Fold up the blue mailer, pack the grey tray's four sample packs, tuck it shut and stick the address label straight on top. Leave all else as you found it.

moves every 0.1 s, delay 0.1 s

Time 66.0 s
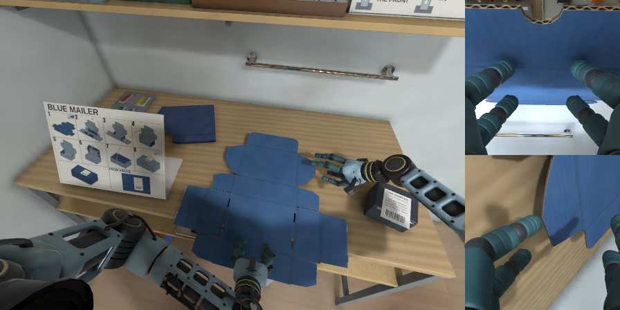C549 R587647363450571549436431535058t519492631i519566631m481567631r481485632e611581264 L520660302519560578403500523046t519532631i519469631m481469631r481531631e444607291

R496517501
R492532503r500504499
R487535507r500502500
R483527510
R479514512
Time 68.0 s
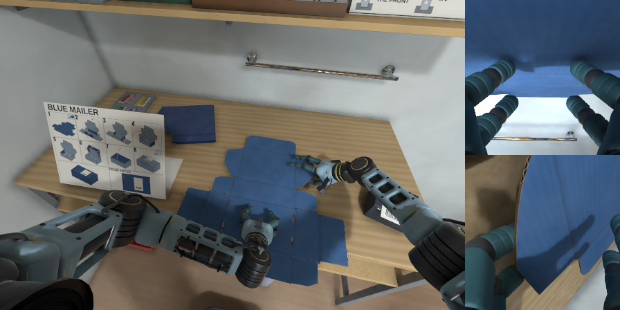C549 R573658372450571550433432530058t519492631i519566631m481567631r481492631e593586275 L526658326518560578403500523046t519532631i519469631m481469631r481531631e445601299

R497470494517471484500 L499504499t500500501
R497468492519468483500r500500499 Li500499500
R496468490519467483500t500501499
R495468489519467483500t500502499
R492468488518467482500
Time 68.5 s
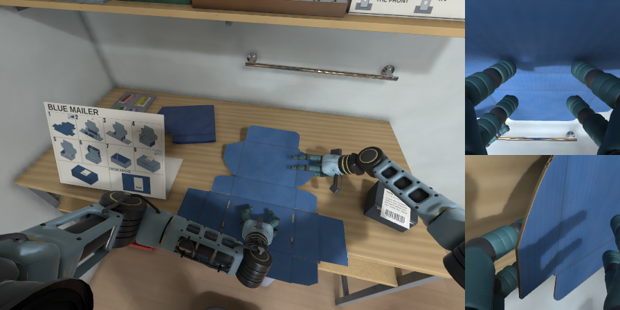C549 R571645369446571545416450477057t519492631i519566631m481567631r481490631e604582271 L526658326518560578403500523046t518532631i519470631m481469631r481531631e445601299

R490468487517466481500r500505498 Lt501499500i500498501
R487466484516465482500r500508498e515482497 Li500497501
R485465480514464482500t500500501r500509498
R484464473512464483500t500499500r500509498 Lt501498500
R483465467511465484500t500499500
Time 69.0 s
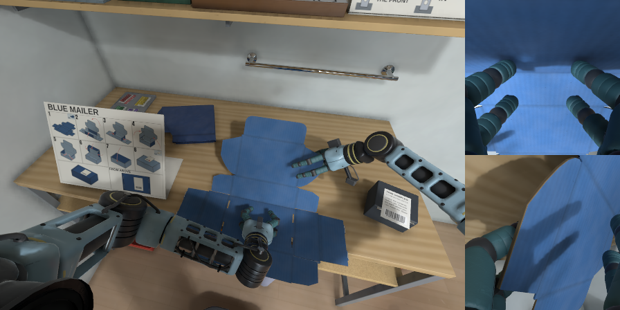C549 R567631361445576534433484427057t519493631i519566631m481567631r481494631e611574268 L526658326518560578403500523046t518532631i519470631m481469631r481531631e445601299

R482468460508467486500t500499500 Li500497501
R481472456504469487500r500502499
R481478452501471488500r500498499e512483492 Li500496501
R481484451498474489500r500495500
R482492448497476492500r500494500
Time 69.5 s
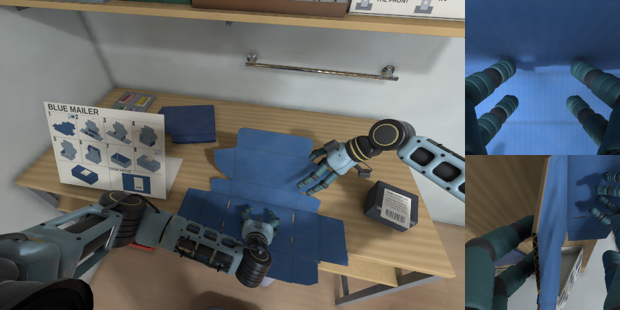C549 R559620341450585516471501404058t519492631i519566631m481567631r481492631e618567263 L526658326519560578403500523046t518531631i519469631m481469631r481531631e445601299

R484499447495477494500r500495500
R485507446495476496500t500501500r500498500
R486513448494476497500t500502499r500502500
R488516455495478499500t500504499r500503500
R491516464496480500500r500503500 Li500496500
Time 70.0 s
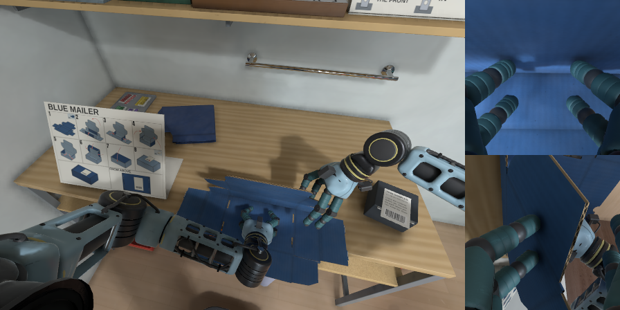C549 R553622318455589494506496400058t519492631i519566631m481567631r481490631e621567259 L526658326519560578403500523046t518531631i519469631m481469631r481531631e445601299

R493516472498482500500t500504499r500502500e499503500
R495516477499482501500t499503499
R495517480500480502500t499501499r500501500 Li500496501
R496517482501479502500t499499499
R497512487501485502500t500497500
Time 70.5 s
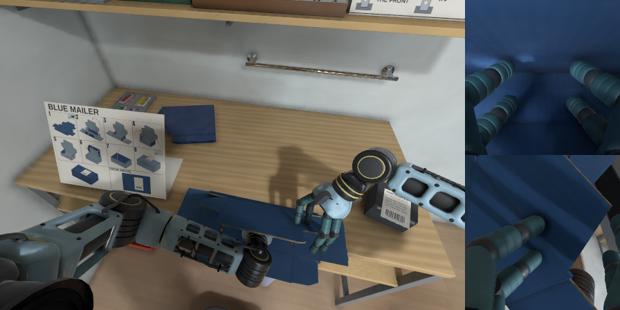C549 R551630307457588480535496407055t518494630i519566631m481567631r481492631e620570259 L526658326518560578403500523046t518531631i519469631m481469631r481531631e445601299

Rt501495501 Li500495501
R499501498500498500500t502494503 Lt502499500
R499500499t501498501r500502500
Rt500501500r500503499
R499499501500502500500t499491500i500494501m500493501r500501500
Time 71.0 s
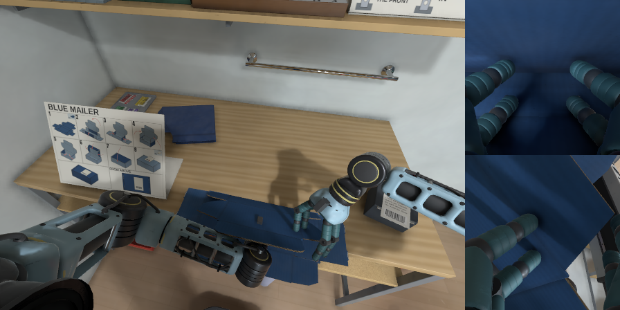C549 R551631306458588477542497409060t519489632i519566631m481567631r481491631e620570259 L526658326519560578403500523046t519531631i519469631m481469631r481531631e445601299

R502489512499514499500t499485499i500488500m500487500
R505479524498526497500t500486500i500488500m500488500
R512473533499531497500i500490500m500489500r500499500 Lt501499500
R517475536501528499500i500489500m500489500r500499500
R525480537503524501500i500489500m500488500
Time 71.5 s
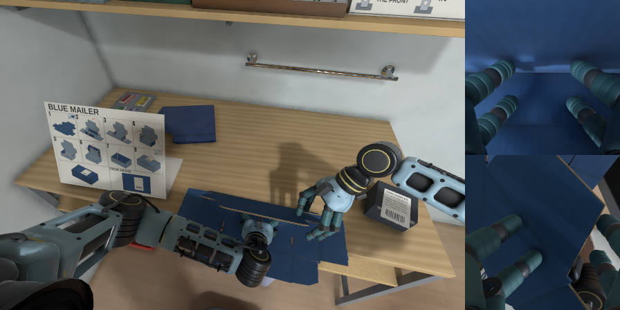C549 R554623316455589491510495401060t519475631i519551632m481551631r481491631e622567258 L526658327519560578403500523046t519531631i519469631m481469631r481531631e445601299

R530485536503521502500i500489500m500489500e505491495
R536490533503519502500i500490500m500489500
R539493531504517502500i500489500m500489500
R542497526503515502500i500489500m500488500
R544499520503512503500i500489500m500488500
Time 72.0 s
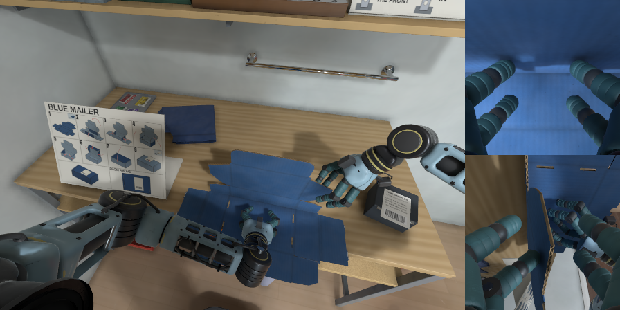C549 R570619332451587508481499402045t519474631i519535632m481534631r481490631e623565256 L526658327519560578403500523046t519531631i519469631m481469631r481531631e445601299

R547502514502510503500i500490500r500486500
R545504507501510502500r500484500 L499502497t501500500
R525508491495517495500 L495492488
R501511475488526488500 L489482476
R481513466483532485500e506490490 L478480460i500499500
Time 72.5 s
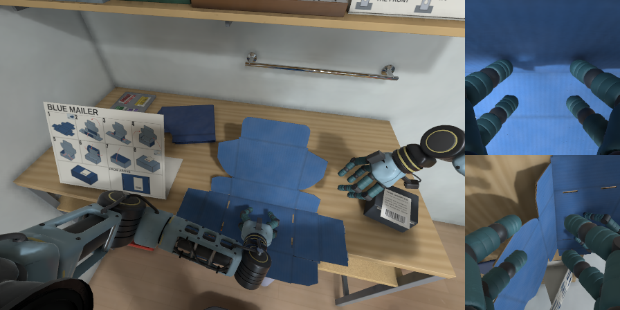C549 R584622332457589515459496409035t519474631i519526632m481526631r481475631e625564249 L524655322519560578403500523049t519531631i519465632m481469631r481531631e443601298

R472515467483534485500 L466487447t499500500i500502499e480505492
R469518475485534487500 L459495439i500503499e478508487
R468520484487535489500 L458500438i500503499e479510483
R465523492489539491500 L461510440497499501500i500502500e482511480
R459526498491543492500 L464522443493499502500e485512478
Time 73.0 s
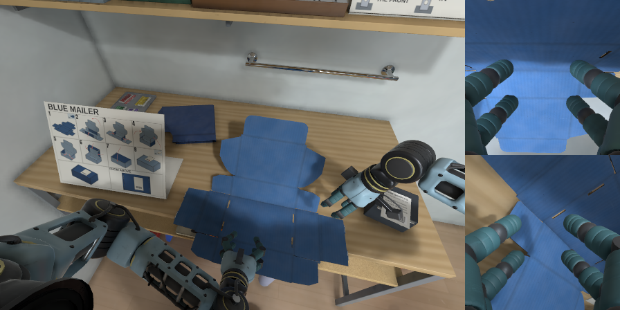C549 R572630322483598510416491446035t519474631i519526632m481526631r481474631e624564254 L509653298519561577403501524047t519531631i519468631m481469631r481531631e434604293

R451528502493546493500 L471536451490499503500e488512479
R447529505494547494500 L478545462490500503500e492510481
R447530506495544494500 L487546480493500502500e498508487
R450532507496538495500 L495541495496500501500
R460532506498526497500 L499526502
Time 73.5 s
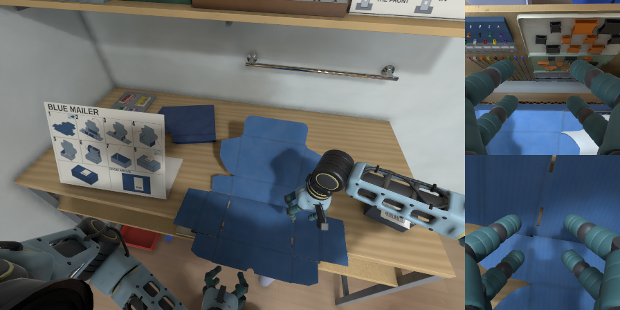C549 R549645324500600506401499515035t519474631i519526632m481526631r481474631e608573272 L501672284517570570403500523046t519531631i519469631m481469631r481531631e432608285

R471532504499514499500 L500512502
R481531502500506500500
R487530501
R492527501
R496522501
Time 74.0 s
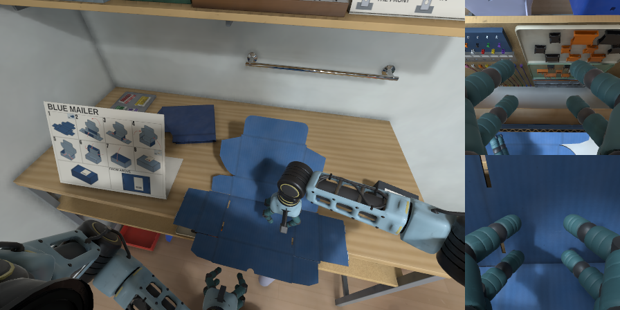C549 R541657325501600505403500524035t519474631i519526632m481526631r481474631e597581276 L501674284517571569403500523046t519531631i519469631m481469631r481531631e432609285

R499516500
R500512499
hold
R501509498
Rt500501500
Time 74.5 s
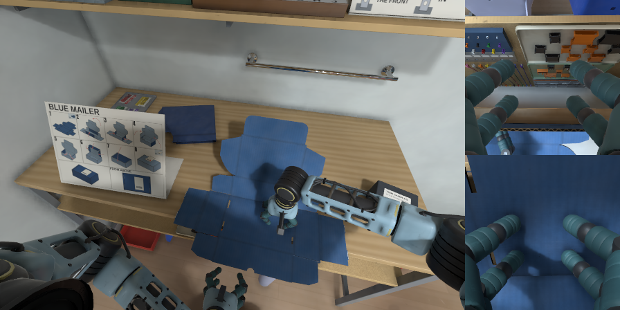C549 R541661327501600505403500524035t519474631i519525631m481526631r481474631e596583277 L501674285517571569403500523046t519531631i519469631m481469631r481531631e432609286

R501509498
hold
L501500502
L503500512
Rt499502501 L506497522500499500500
L505486519
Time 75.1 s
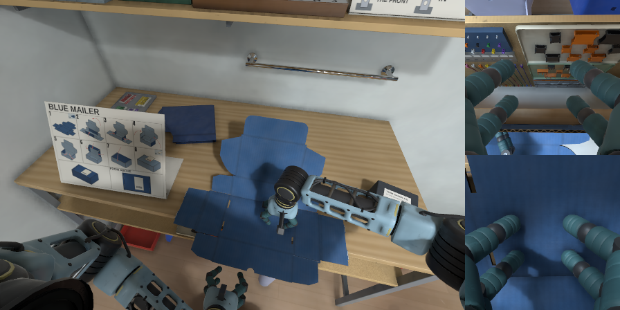C549 R541660327501600504403500524035t519474631i519525631m481526631r481474631e596583277 L502674287517570569403500523046t519531631i519469631m481469631r481531631e432608287

Ri500501501 L503473510
L501465504499500500500e495491511
L502462508497500501500
L503463514491499503500
L505465520484499504500
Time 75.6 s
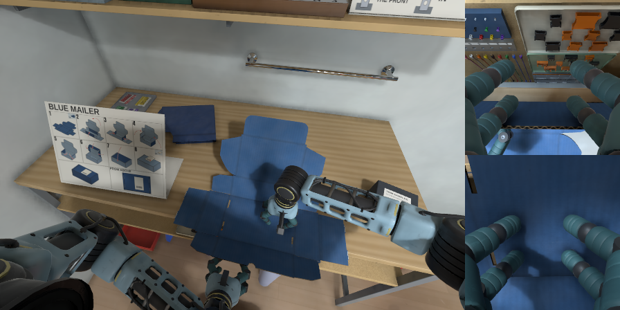C549 R541660326501600504403500524035t518474631i519525631m481526631r481474631e596583277 L503662292516573567403500523046t519531631i519469631m481469631r481531631e429603292

L506468526480500505500
L508473530478500505500
L509480534478500505500
L510486537479500505500
Rt500502501 L509494534482500504500r500499500
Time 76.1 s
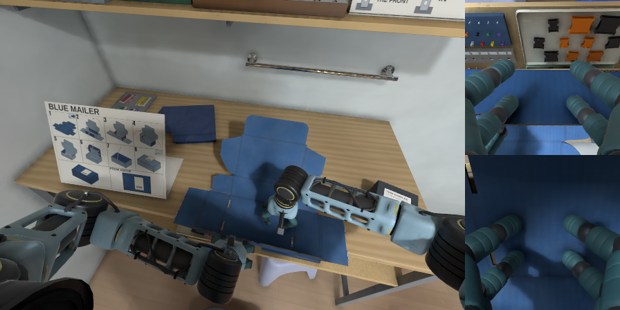C549 R541660327501600504403500524035t518474631i519526631m481526631r481474631e596583277 L506651303509591541403500523046t519531631i519469631m481469631r481532631e427595300

L507499529485500503500
L506504523488499502500e506491509
Ri500500501 L505506520491499501500m500499501
L503505514494500501500
hold
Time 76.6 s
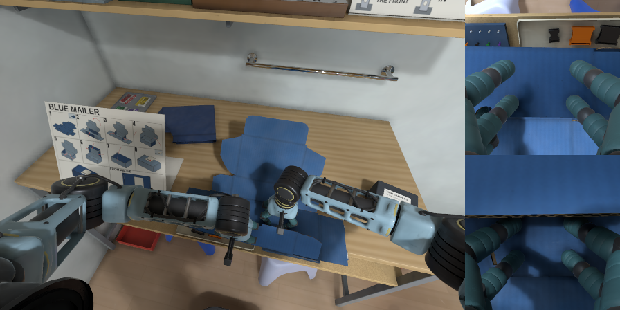C549 R541661326501600504403500524034t518475631i519526631m481526631r481474631e596583277 L508652314505597522403500522046t519531631i519469631m481469631r481531631e430592304

hold
hold
Rt500501500 L497498489507499499500t500499500i500501500m500501500r500499500
L494495476514499497500t500496499i500507499m500507499r500494499
L491496464519499496500t500492499i500512498m500512498r500488498
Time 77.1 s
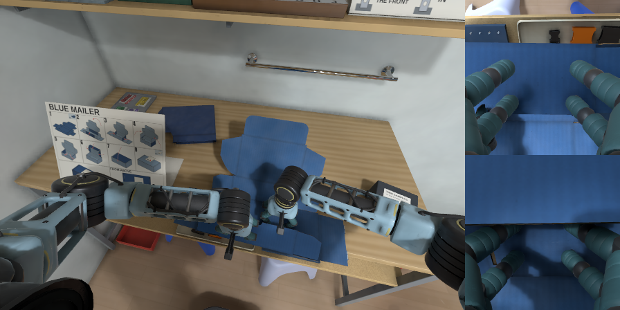C549 R541661326501600504403500524035t518475631i519526631m481526631r481474631e596583277 L508651313506597524403500523045t519531631i519469631m481469631r481530631e428592303

Ri500500501 L487500462518500495500t500499500i500501500m500501500r500500501
L471504468505500495500t500502501i500497501r500503501
L452507478490501495500m500493501r500506501
L436509493482502493500m500496500
L430510505481503491500t500501500m500499500
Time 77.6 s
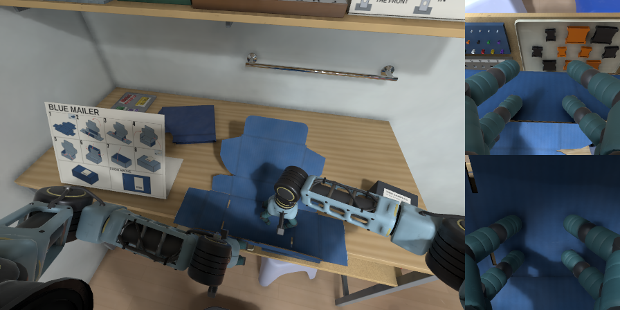C549 R541661326501600504403500524035t518475631i519526631m481526631r481474631e596583277 L492653299515594530403507524041t519529631i519471631m481470631r481529631e410588295

L433510513484503490500i500499500
Ri500500501 L441509517487502491500
L460506522491501494500
L479504527495500496500
L499502531498500497500
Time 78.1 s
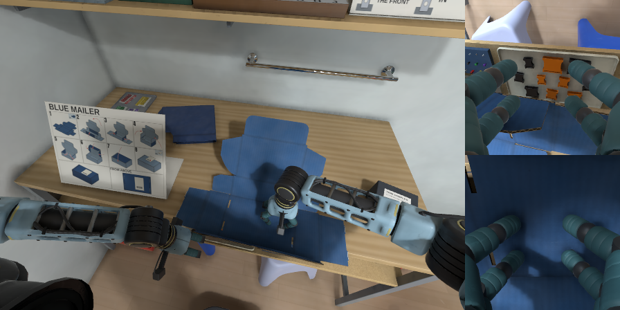C549 R541661327501600504403500524035t518474631i519525631m481526631r481474631e596583277 L471656305526596513406523524043t519530631i519471631m481471631r481530631e391569283

L513502532500500496500
Ri500501501 L525501526501500495500
L533502517501500494500e516513518
L537502505501501494500m500499500
L539503497500501494500m500498500
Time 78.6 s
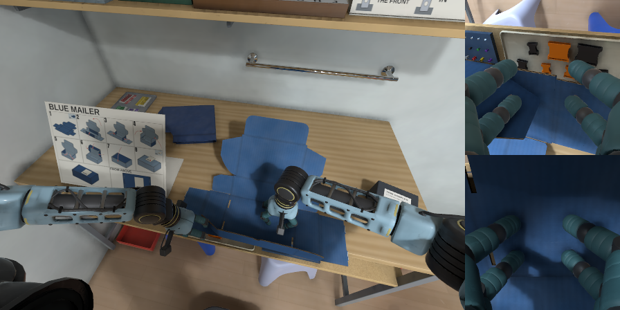C549 R541661326501600504403500524035t518474631i519525631m481526631r481474631e596583277 L479657316533594512408530524043t519530631i519471631m481472631r481530631e396573290

Rt500503501 L540503492
L540503490m500497500
L540501490m500497500
L538500491m500497500
Ri500501501 L526500494
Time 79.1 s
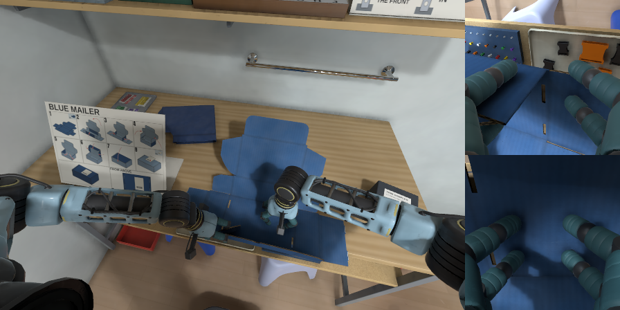C549 R541661326501600504403500524034t519474631i519525631m481526631r481474631e596583277 L496658313537592511409534525042t519530631i519471631m481471631r481530631e406582296

Ri500501501 L513500497
Ri500501501
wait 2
Rt501502500
Lm500500501
L501500500i500499500
Rt500502500
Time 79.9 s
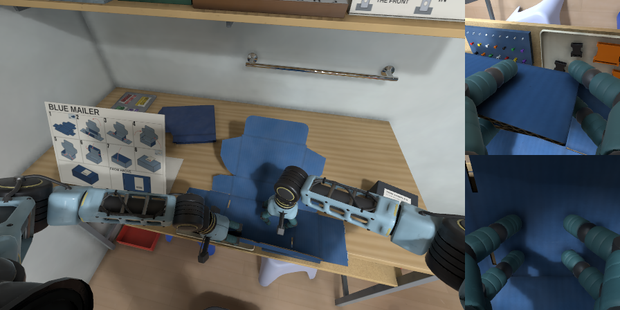C549 R541661326501600504403500523034t519475631i519525631m481526631r481474631e596583277 L501658312537592512409534525042t519530631i519471631m481470632r481530631e408584297

Li500499499
hold
Rt500502500
L501500500i500498500m500501500
L499500501m500501499
L489500505
L476500509
L467500511
L463499511
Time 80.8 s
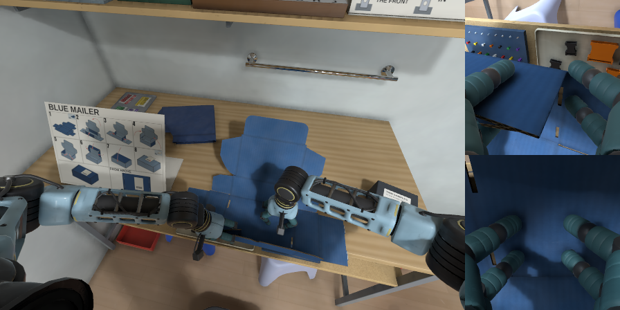C549 R541661326501600504403500523035t519475631i519526631m481526631r481474631e596583277 L493658315537592512409534525046t519530631i519468631m481471631r481530631e404580295

L463498511500500501500i500502501
L463496512500501502500
L464493522501504506500i500503500
L466490532501509509500i500503500
L473488545502518512500i500501500
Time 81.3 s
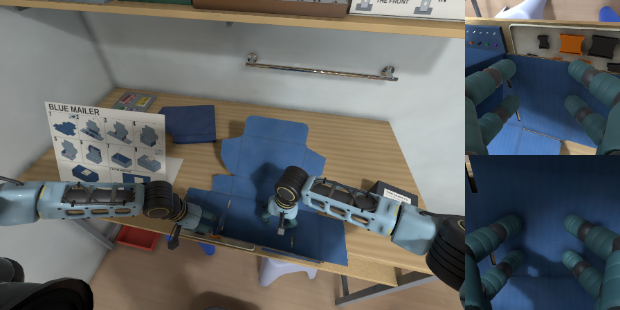C549 R541661326501600504403500523035t519474631i519525631m481526631r481474631e596583277 L476656324531594510409527532043t519530631i519470631m481471631r481530631e396572291

L481487551502527511500
L489487550503535510500
L495488544503540507500e519496523
L500490542504541505500e523497525
L505494545504540504500
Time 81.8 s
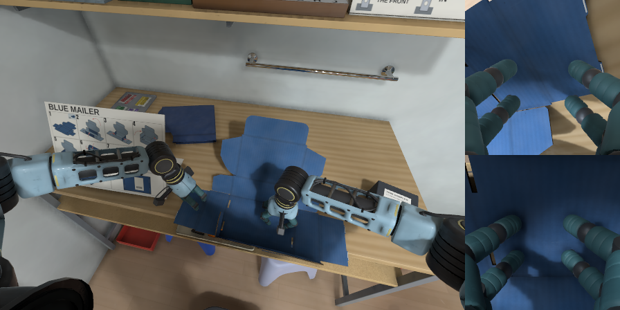C549 R541660326501600504403500523035t519474631i519525631m481526631r481474631e596583277 L472651343523597501433516573043t519530631i519470631m481471631r481530631e403569299

L511500554504537502500
L517505558503532501500
L525507541502521500500
L532506515502510501500
L533505495
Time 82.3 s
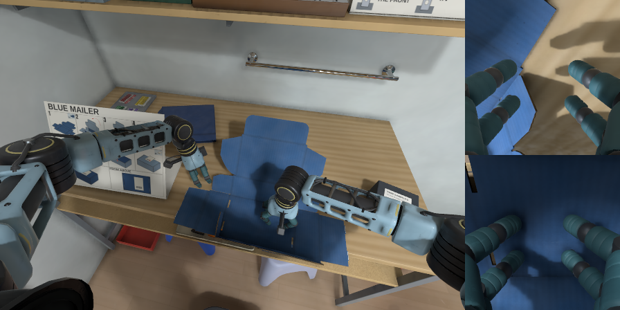C549 R541660326501600504403500523035t519474631i519525631m481526631r481474631e596583276 L480652362521598494469513594043t519530631i519470631m481471631r481530631e421573310

L529503484502498501500
L518499474500492502500
L508495465498484504500e487494496
L505491465496475504500
L508489470494467503500
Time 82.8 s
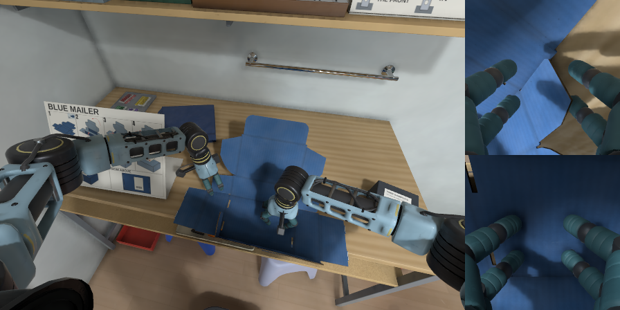C549 R541660326501600504403500523035t519475631i519526631m481526631r481474631e596583277 L487651351517598497453511588043t519530631i519470631m481471631r481531631e419572310

L515490477493462502500
L520491483492459502500r500498500
L526493487492459501500
Ri500501501 L530494489492462500500r500497500
L535495490492468496500r500496499e517505506
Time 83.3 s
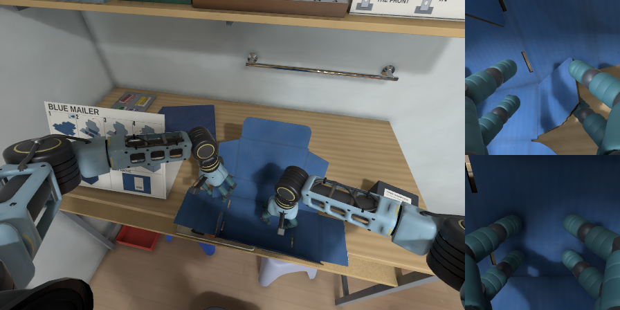C549 R541660326501600504403500523035t519475631i519525631m481526631r481474631e596583277 L496647343517598496412517543043t519530631i519470631m481471631r481532632e422574311

L538496492492474493500
L540498498493480491500r500495499
L538500503494486491500r500492499
L517503503498497494500r500488499
L491505501502509497500t499507501r500485499
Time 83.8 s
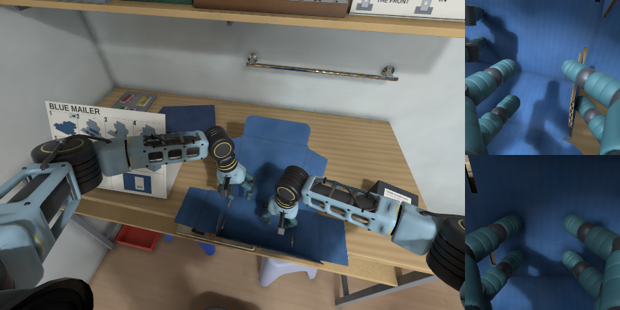C549 R541660327501600504403500524035t519475631i519526631m481526631r481474631e596583277 L511645342528596493405529515035t519522630i519470631m481471631r481536631e429576313

L469505501506518500500t499510502r500484499
L460505505508524501500t499513503r500485499
Rt500501501 L459508513509528501500t498515503r500487499
L463511518508529501500t498515502
L476508514506521500500t499506500r500494499
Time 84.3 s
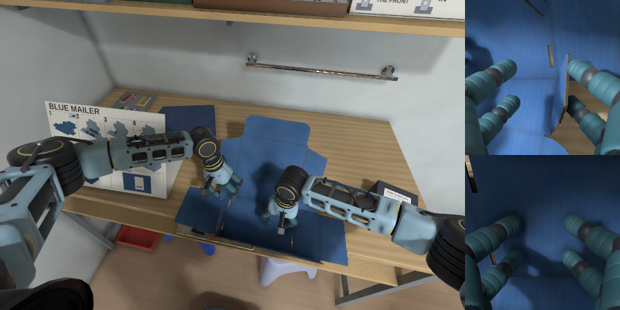C549 R541660326501600504403500524034t519475631i519525631m481526631r481474631e597583277 L497647345525597494415525547047t518534632i519470631m481471631r481523631e420574310

L488503506t500497499r500505500
L497500501501503500500t501494500r500508501
Lt501495500
L500500500
Ri500500501 L500500500500501500500r500502500
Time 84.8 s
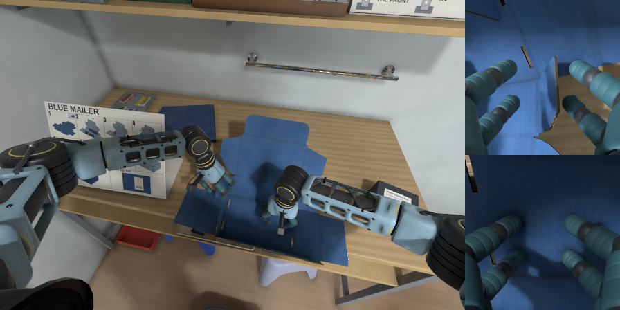C549 R541660326501600504403500524034t519475631i519526631m481526631r481474631e596583277 L493648346525597494420524555043t519530631i519470631m481471631r481528631e418574309

L497501501501504497500
L495503503502509494500
L493504504502512491500
L493504504502512491500
Rt500501500 L495502503501508493500
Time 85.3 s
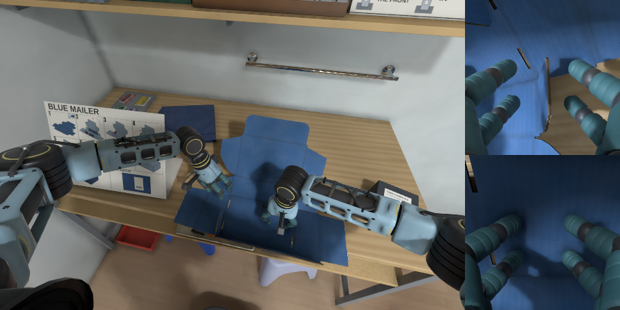C549 R541660326501600504403500524034t519475631i519526631m481526631r481474631e596583277 L491649347532594493430529565043t519530631i519470631m481471631r481529631e415575307

hold
hold
hold
Lm500504501r500495501
Lr500495501
Lm500508499r500492499
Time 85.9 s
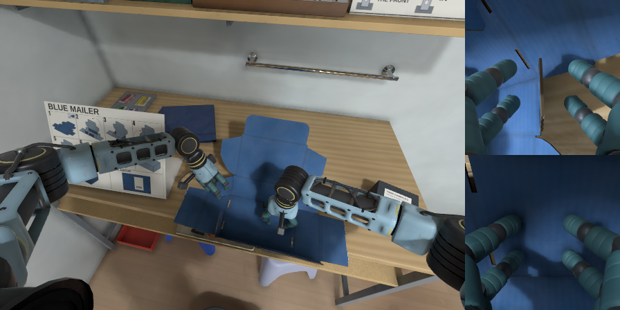C549 R541660326501600504403500524034t519474631i519525631m481526631r481474631e596583277 L491649348535593492433531568043t519530631i519470631m481472631r481527631e415575306

Lm500508499r500492499
Lm500508498r500492498
Ri500501501 Lm500508498r500492498
Lm500508498r500492498
Lm500508498r500492498
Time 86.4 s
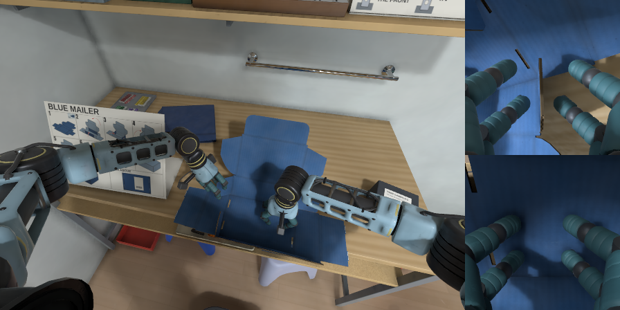C549 R541660326501600504403500524034t519474631i519525631m481526631r481474631e596583277 L491649348535593492433531568043t519530631i519470631m481483629r481517630e415575306

Lm500507498r500493498
Rt499502501 Lm500507497r500493497
Lm500507497r500493497
Lm500507497r500493497
Lm500507497r500493497
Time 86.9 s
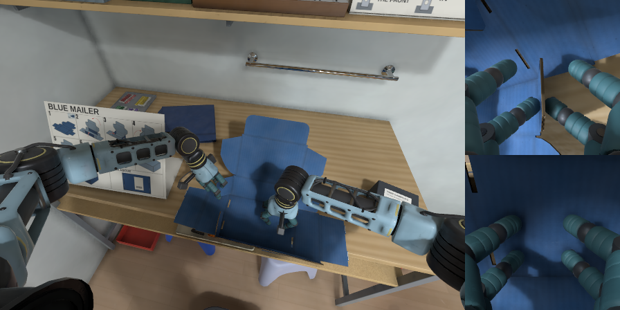C549 R541660326501600504403500524034t518475631i519526631m481526631r481474631e596583277 L491649348535593492433531568043t519530631i519470631m481492627r481508627e415575306

L502500500500499501500
L506498498499494506500e507495506
L512495495498487511500e514494510
Rt500502500 L515495492498482514500e518494512
L515496490498480515500
L514497489499480515500
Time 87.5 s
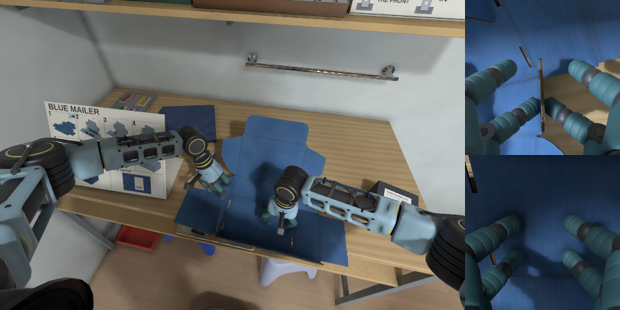C549 R541660326501600504403500524034t518475631i519525631m481526631r481474631e596583277 L494648346524597495420523556043t519530631i519470631m481492626r481507627e420573310

L512499487500480515500
L510502483501479515500
L507506480502479514500
L506510478502485510500
L506514478
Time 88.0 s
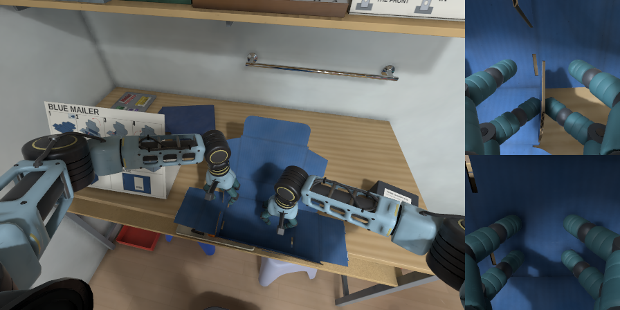C549 R541660326501600504403500524034t519475631i519526631m481526631r481474631e596583277 L498649339502600500403502525043t519530631i519470631m481492626r481507627e428574313

L506517481
Rt500501500 L505518486
L505518491499500500500
L505517494
L505516497496500501500
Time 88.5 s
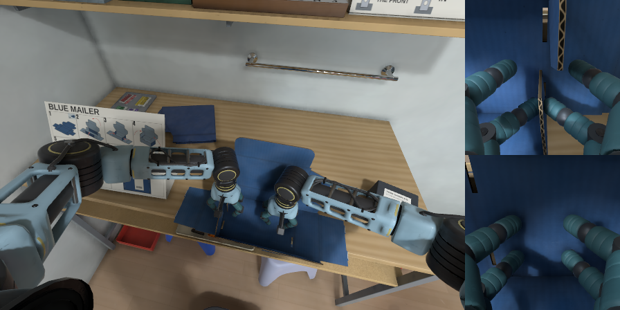C549 R541660326501600504403500524034t519474631i519525631m481526631r481474631e596583277 L500655333500600501403500523043t519530631i519470631m481493626r481508627e430578313

L506514498493501502500
L506513499487501503500
L506511500483501504500
L505508500486500502500
Rt500502501 Lr500495498
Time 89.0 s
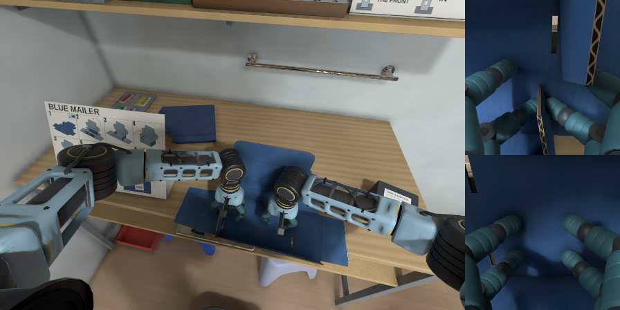C549 R541660326501600504403500524035t519474631i519525631m481526631r481474631e596583277 L502660332496599485403499523043t519530631i519470631m481493626r481508627e438581313

hold
Ri500501501 L500502499499501500500
hold
hold
R500496497t500497501i500505501m500504500r500496500
R501481494t500496501i500506501
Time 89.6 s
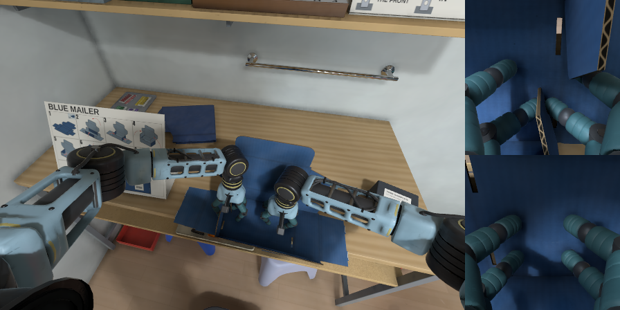C549 R541660326501600504403500524034t519475631i519526631m481526631r481474631e596583277 L502660332496598482403500523043t519530631i519470631m481494625r481509627e439581313

R504460488t500495500i500506500
R507446479500500500500i500502500e526476494 L500501499
R508448468499500500500t500499499i500499499
R506459457498500500500
R500476444
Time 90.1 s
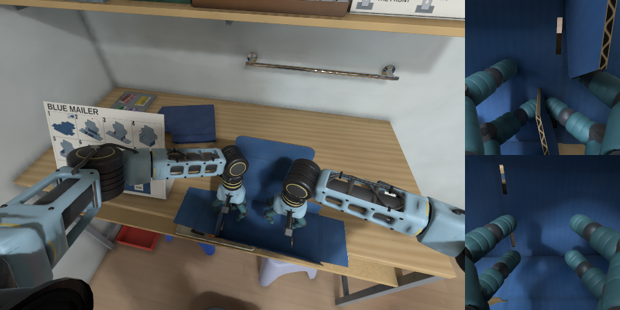C549 R543643317501600505403499524044t519470631i519530631m481530631r481471631e607575272 L502660332496598481403500523043t519530631i519470631m481494625r481509627e439581313

R492490434
R488499431
R487505438499500500500
R490520454501500500500
R494533472503500499500
